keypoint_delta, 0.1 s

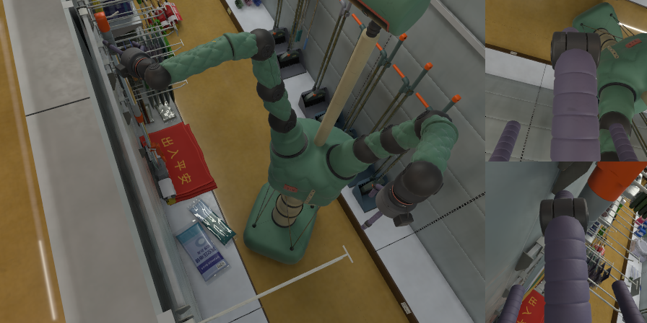R -366 880 856, -66 31 69, 18 -82 54, 102. L 418 900 309, 0 100 0, -93 0 36, 102. Camera 1564, 5 89 46, 100 -5 0

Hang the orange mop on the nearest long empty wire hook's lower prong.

R476511523502489506498509493 L500500500499500500499500500
